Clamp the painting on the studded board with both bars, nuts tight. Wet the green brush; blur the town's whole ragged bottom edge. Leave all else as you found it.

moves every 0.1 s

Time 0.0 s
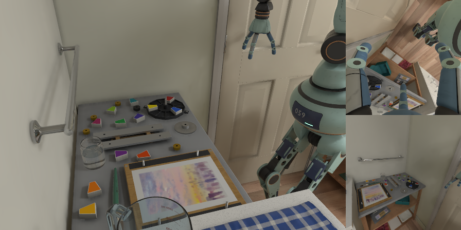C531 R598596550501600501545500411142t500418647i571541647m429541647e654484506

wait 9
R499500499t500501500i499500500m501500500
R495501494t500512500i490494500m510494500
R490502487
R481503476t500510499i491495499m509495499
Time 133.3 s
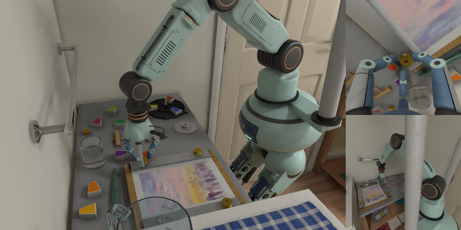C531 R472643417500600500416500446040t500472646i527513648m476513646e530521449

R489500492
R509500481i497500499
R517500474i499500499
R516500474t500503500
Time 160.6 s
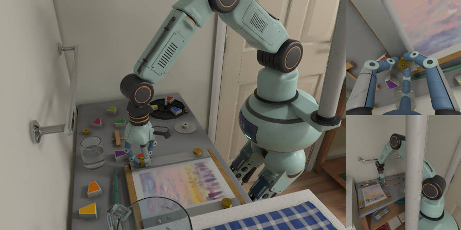C531 R474643414500600501432500426021t500480645i521496644m495514644e530522447

R504499498500494500500t500499500i501501500m499500500
R504499498500490500500t500497500i503502500m498501500
R503500498500485500500t500495500i504502500m498502500
R502500499500475500500t500493500i504509501m490502500
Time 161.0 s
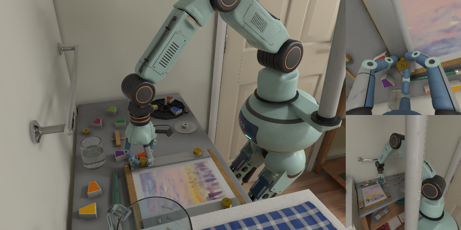C531 R475643414499600501448500415029t500476646i524499645m488516645e530521447

R501500500500465500500t500495501i501512502m488502501
R500500500500460500500t500499501i500511502m488501501
R500500500500459500500i499507501m494498501
R500500500500459500500i499504500m498497500
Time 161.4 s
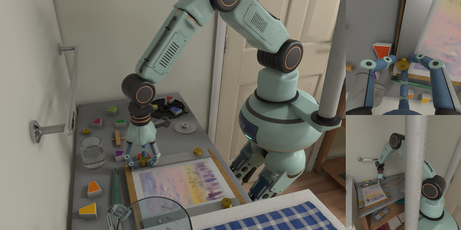C531 R475643414500600500505500400038t500473647i524511647m476516646e531521447

R500500500500458500500m500497500
R500500500500459500500
R500500500500462500500i500501500
R500500500500476500500
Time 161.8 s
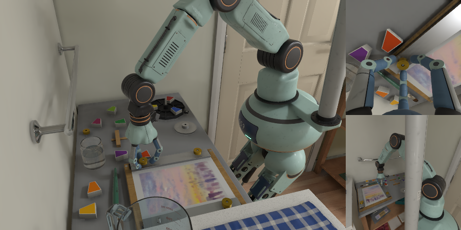C531 R475643414500600500558500419037t500474647i523513646m477514646e530521447

hold
hold
hold
R499500500t500505500i496498500m503498500
R499500501
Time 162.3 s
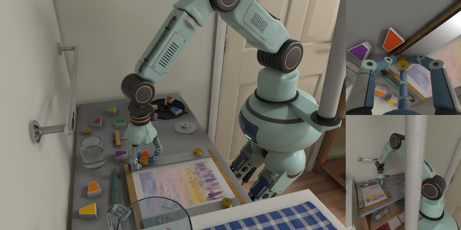C531 R475643414500600500560500420033t500476647i521512646m478513646e530521447

R500500501500501500500t500505500i496498500m503498500
R500500500t500505500i496498500m503498500
Rt500505500i496498500m503498500
R500500500500501500500t500500499i496498500m503498500
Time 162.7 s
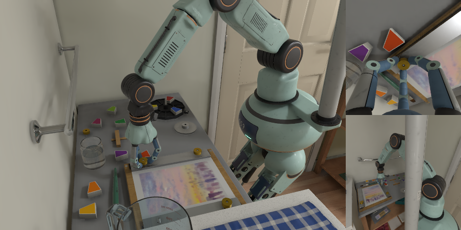C531 R475643414500600500559500420025t500480647i518511647m481510646e530521447

Ri501500500m504498500
R500500499500501500500t500500499
R501500498500504500500i498499499m501500500
R502500497500510500500t500513495i483490492m514492493
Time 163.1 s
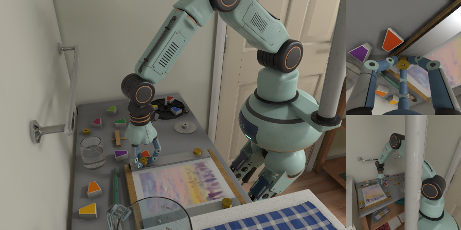C531 R475643414500600500557500418025t500479647i518510647m483509647e530521447

R501500497500522500500t500521490i474486485m522488486
R501500497500530500500t500524487i473485482m523487483
R501500498500522500500t500527485i469485479m524485482
Rt500530482i465486475m526481478
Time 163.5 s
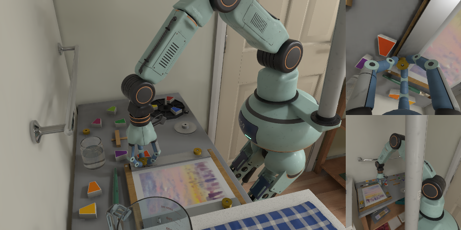C531 R475643413500600501527501404020t500479646i518504646m488510645e530522447

Rt500532480i462486471m528478475
Rt500533479i461486469m529477473
R501499497500503500500
R500499497500517500500i461487470m529476473
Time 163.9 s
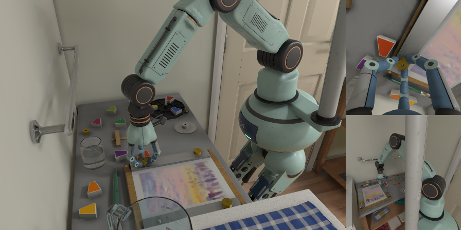C531 R475643413500600501522501402020t500480646i517503645m488510645e530522447

R500499497499529500500
R500499497499522500500i460489470m527474473
Ri458492470m525472473
Ri457494470m523471474
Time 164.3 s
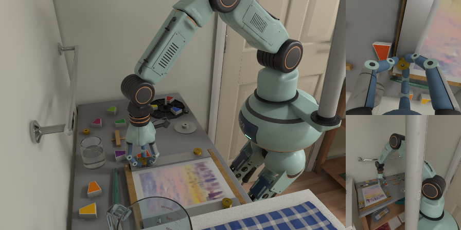C531 R475643413500600501498501400020t500480646i519500645m491512644e530522447

Rt501532480m523470473
R501499496500504500500
R500499497500513500500t501532480i457496470m523468473
R500499497499521500500
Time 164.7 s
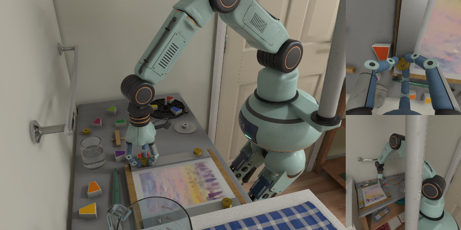C531 R475643413500600501491501400020t500480646i519500645m491512644e530522447

R500499497499517500500t501532480i456498470m522466472
R500499497t501533479m520465472
Rt501533479i457495470m518464472
Rt502533479i457496470
Rt502533479m517463472
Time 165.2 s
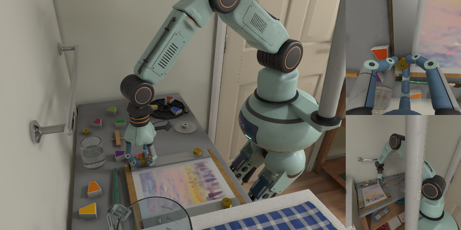C531 R475643413500600501478501402019t500479646i517503645m493512644e530522447

R501499498499501500500t502533479i457496471m517462472
R501499499499499500500t502533479i457496471m516462472
R502499500499498500500t502533479
R502499501500498500500t502533479
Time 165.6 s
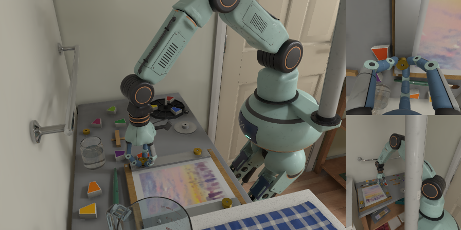C531 R475643413500600501483501401018t500480646i515508645m492512644e530522447

Rt502533479i460492471
R501499501t502533479
R501499501499502500500t502533479i460490471
Rt502533479
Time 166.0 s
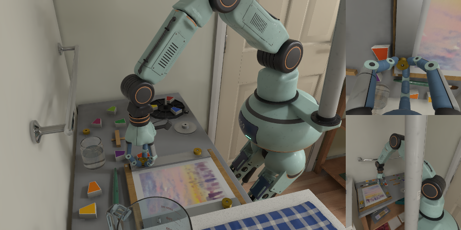C531 R475643413500600501485501401018t500480646i514508645m492512644e530522447

Rt502533479i460490470
Rt502526486i468489478m520470477
Rt501509496i488497495m507492495
Rt500499500i500501500m499501500
Rt500497500i502502500m497501500
R501499501t500495500i503503500m495501500
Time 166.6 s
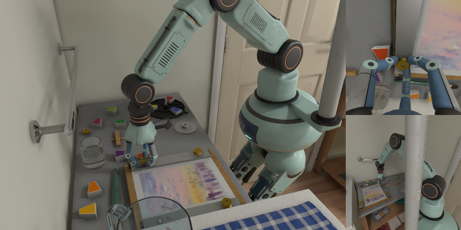C531 R475643414500600500483500401024t500478646i517509646m490516645e530522447

Rt500493500i507505500m490502501
Rt500496500i506504500m487499501
R500500500t500499501m489498502
Rm495498501
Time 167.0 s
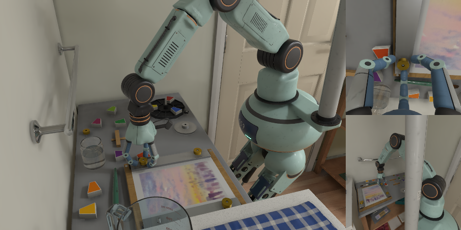C531 R475643414500600500483500402038t500472647i523513646m477514646e530521447

hold
R500499500
R500497500i500500501
R500495500
R500492500500499500500
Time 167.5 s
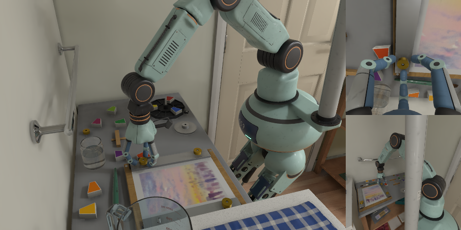C531 R475642414500600500483500402038t500473647i524514647m477514646e531521448

R500488499
R500487499500499500500
R499488499500499500500
R499492500500499500500
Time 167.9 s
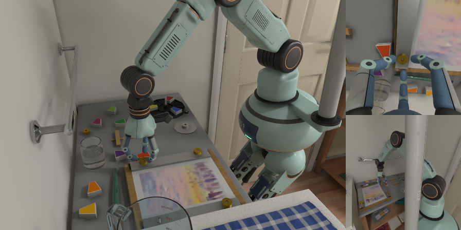C531 R475636413500600500484500401038t500473647i524514647m477514646e533518449

R500497500
hold
hold
R496495504500501500500t500506500i495497500m503497501
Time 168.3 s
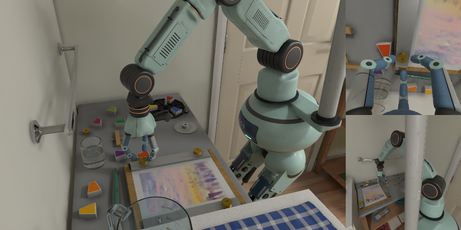C531 R475636414500600500485500401038t500473647i523514647m477514646e533518449

R490490509501502501500
R479488517501505504500t500506499i495497499m504497500
R470489526501508506500t500506500i495497500m505497500
R463492533501510506500t500505500i495497500m505497500
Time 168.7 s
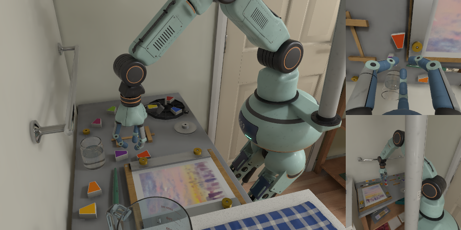C531 R465631423494600502476500403023t500482647i517510647m482510647e532517453

R457494537501511507500t500505500i495497500m505497500
R455497538501511508500t500505500i495497500m505497500
R455499539501512509500t500505500i495497500m505497500
R456501539501512509500t500505500i495497500m505497500
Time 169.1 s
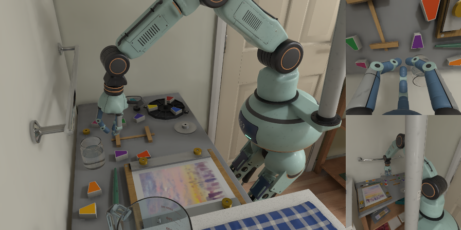C531 R447629438485599504461498408012t500487647i512507647m487507647e526520459

R456503539501512509500t500505500i495497500m506497500
R455505538500511509500t500505500i495497500m506497500
R456508537500511509500t500505500i495497499m506497499
R460511534499510508500t500504498i494497497m506497497
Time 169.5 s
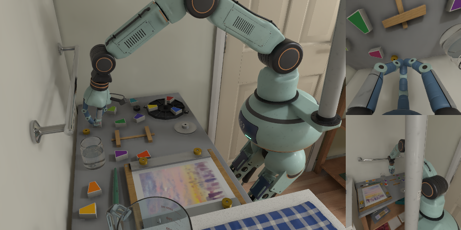C531 R426632457472596509445492417000t500493647i507504648m493504648e519528466

R467514529499508507500t500508496i490494494m510494494
R478515519500506505500t500505498i494496497m506496497
R487513510500503503500
R495508504500501502500
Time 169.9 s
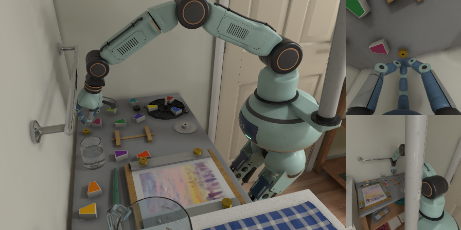C531 R417638465468594510439488421000t500493647i507504647m493504647e513537469

R499503501i494496497
hold
hold
hold
R498505500
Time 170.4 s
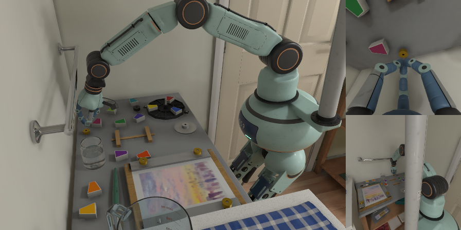C531 R417638465467594510440487421000t500493647i506504648m493504648e513537469

R496511501
R494515501
R494515501
R499513502500501500500
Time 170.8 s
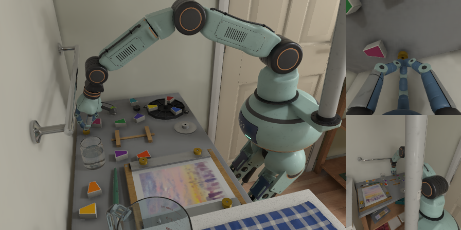C531 R415643465467594510440487421000t500493647i506504648m493504648e511542469

R504509502
R510504502i494497497
R516504503t500515491i481488486m520488486
R517504504t500527481i468480471m533481470
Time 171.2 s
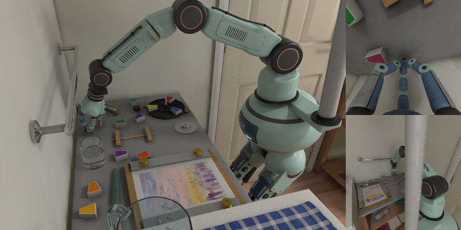C531 R419646466467594510439487422000t500494647i506504647m494504647e512540470

R517501503t500532474i462477459m538478459
R517499502t500531475i463478460m537478460
R517500502
R517500503t500530476
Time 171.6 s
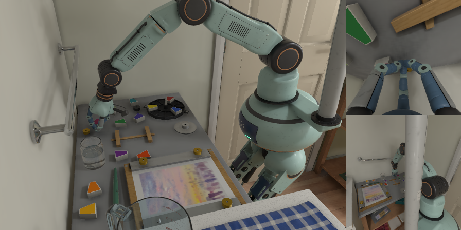C531 R426646467467594510439487422000t500495646i504504647m495503647e515534470

R516500503
R514500502t500528478i466479464m535480464
R511500502t500522483i471483473m529484473
R506500501t500516489i478487482m523488482
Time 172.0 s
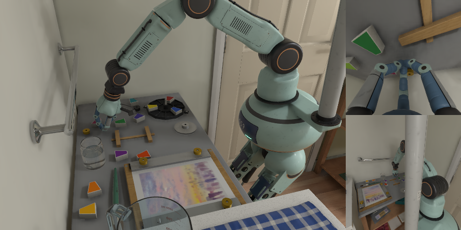C531 R432646468467594510439487422000t500495646i505504647m495503647e517529470

R502500500t500510493i485492489m515492489
Rt500503497i494497495m506496495
Rt500501499i498499498m503498498
R500499500t500501499m503498498
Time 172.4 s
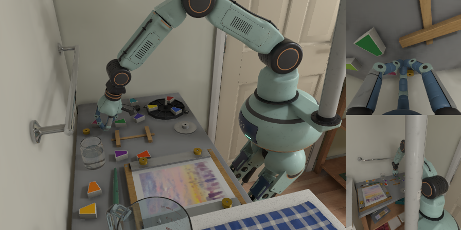C531 R433646468467594510439487422000t500493646i506504646m493504646e517529470

R502495500i497498498
R503491499
R504489499
R504489499
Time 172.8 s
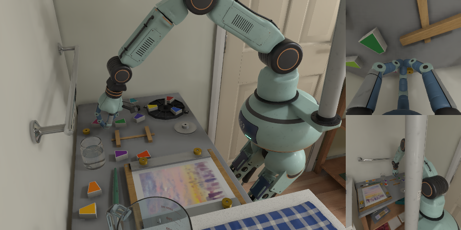C531 R434643468467594510439487422000t500492646i506504646m493504647e519526470

R502493499
hold
R500500500
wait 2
Rt500503499
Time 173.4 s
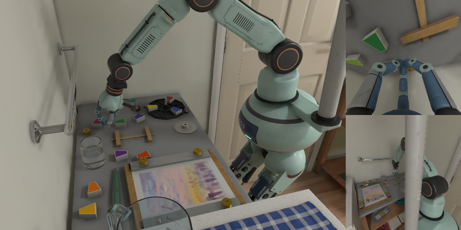C531 R435641467467594510439487422000t500492646i506504646m493504647e520525470

R499500500
R493501499i496498499
R486501498m504498498
R477501497i495498498
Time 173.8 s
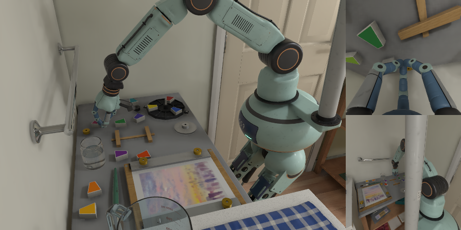C531 R430641467467594510439487422000t500492646i506504647m493504647e519527470

R471501496
R469502495
R471502496500499500500
R478506498
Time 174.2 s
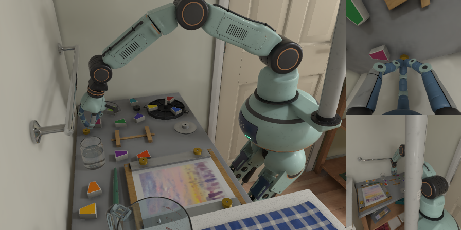C531 R418642465468594510439488421000t500492646i506504647m493504647e513538470

R484510499
R491510500
R496507501
R498504501
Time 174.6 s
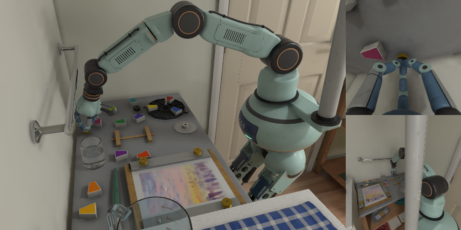C531 R414645465468594510439488421000t500493646i506504646m493504647e510544470

Rt500515492i482490487m519490487
Rt500526483i469482472m532482472
Rt500531476i464479461m537479461
Ri464478462
hold
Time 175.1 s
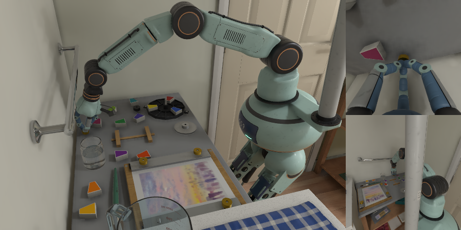C531 R414646466468594510439488421000t500496645i504505646m494503646e510545470

Rt500529478m537479462
R501501500
R505502501i464477462m537478462
R511503502
R515503502
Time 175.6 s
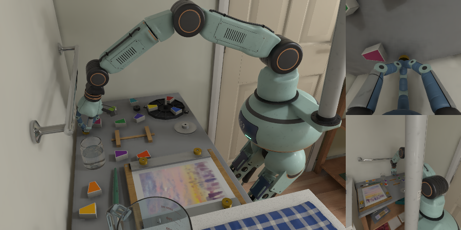C531 R415646466467594510440487421000t500496645i503505645m494504646e511542470

R516503503
R516503503
R517503503
R517503503
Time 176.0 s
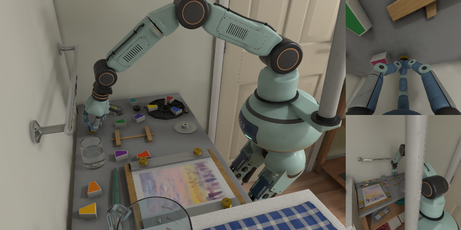C531 R421646467467594510440487421000t500496645i503505646m494503646e513536470

R517503503
R517503503
R517503503
R516503502
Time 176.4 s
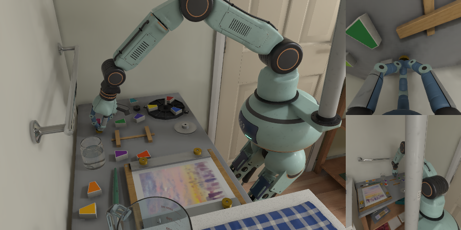C531 R428646467467594510440487421000t500496645i503505646m494503646e516531470

R514503502
R509503502
R505503501
hold
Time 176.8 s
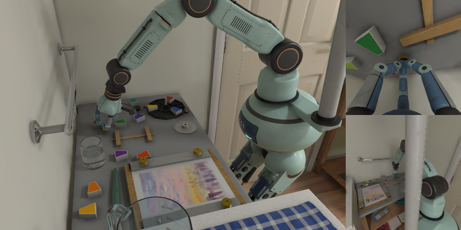C531 R432646468467594510440487421000t500496645i503505646m494503646e517529471

hold
R503498500
R504493499
R504487498500500500500i465477462
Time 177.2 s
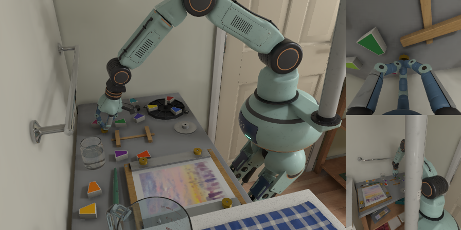C531 R433645468467594510440487421000t500496645i504505646m494503646e518527471

R504486498
R502491499
hold
hold
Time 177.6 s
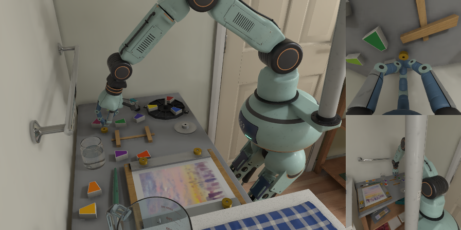C531 R434641467467594510440487421000t500496645i504504646m494503646e520525470

R500496500t500529478i465477463m537479462
R500492500499501498500t500518486i476484476m527485476
R498492501496506492500t500494497i500498494m502500494
R495495501493510487500t500478501i519510501m483511500
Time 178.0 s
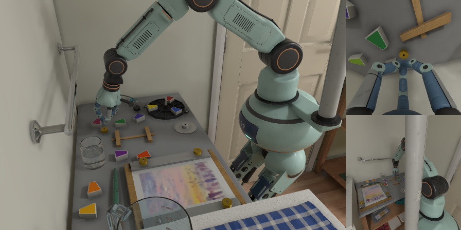C531 R434638468475597508434489426000t500491643i506504644m493503644e520525471

R493498500492513484500t500477502i520512502m481513502
R493499499493514483500t500483503
R495500499494511486500t500494501i508504501m492504501
R498501500496507491500
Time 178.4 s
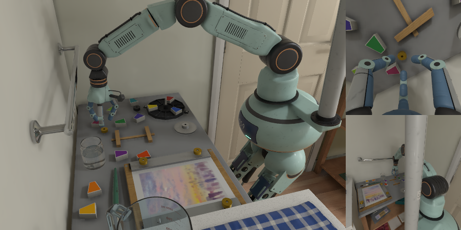C531 R432638467498600501420499440041t500471647i524515647m476515647e513537474

R499501501498504496500
R500501500500501499500t500501500
Rm501500500
Rt500501500i499499500m501499500
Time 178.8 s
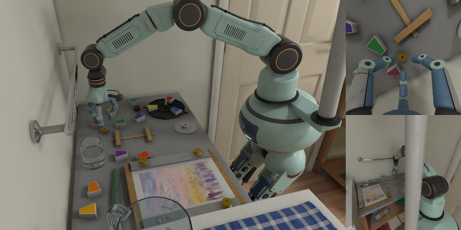C531 R432638467500600500419500441040t500472647i524514647m476514646e511539474

hold
hold
R499508501
R499517501
R499522501500501500500
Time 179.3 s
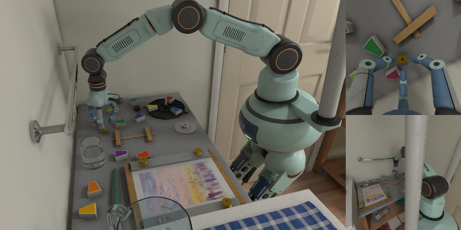C531 R432643468500600501419500441039t500472647i524514647m476514646e510542474

R499520501
R499516501
R500510500
R500505500
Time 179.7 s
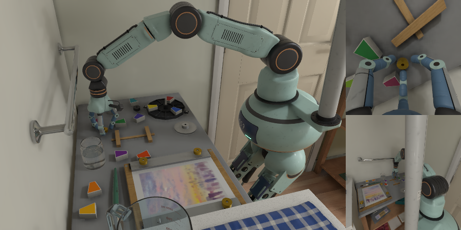C531 R432649468500600500419500442039t500472647i523514647m476514646e509545474

hold
hold
R500500500
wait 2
Rt500510500i496497500m509495500
hold
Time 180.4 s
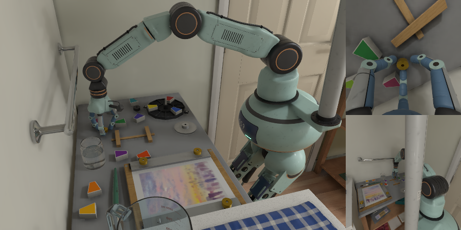C531 R432649468500600500419500442031t500477647i522512647m480511647e509546474

Rt500505500i496497500m505498500
Rt500501500i495498500
Ri495498500
Rt500510496i489494495m512492494
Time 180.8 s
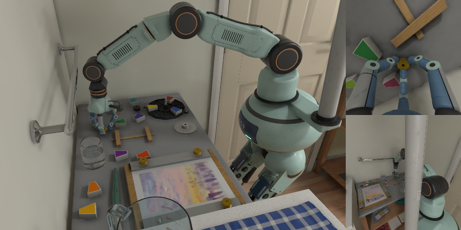C531 R432649468500600500419500442024t500480647i517510647m482511647e509546474

Rt500516493i484491490m519488489
Rt500516492i484490489m520488488
R500496500t500517492i483490490m520488488
R500489500t500517491i483489490m520487488
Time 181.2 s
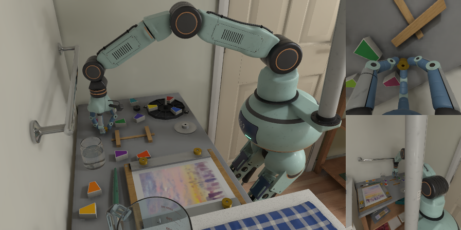C531 R432648468500600500419500442021t500482646i515509645m485510646e509545474

R502480496500498500500t500518491m520486487
R506472490500496500500i482489489m521486487
R512471479500493500500i482488489
R520475465500489499500t500519490i481488488m522485486
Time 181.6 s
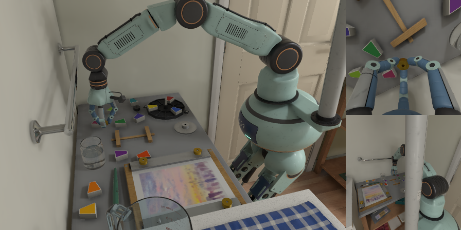C531 R435637461499600500424500435020t500482646i515509645m485510646e513537472

R525481454500486499500
R528485449500484500500t500520490
R530489447500483500500t500521489i479487486m523484484
R530491447500482500500t500522488i478486485m525483483
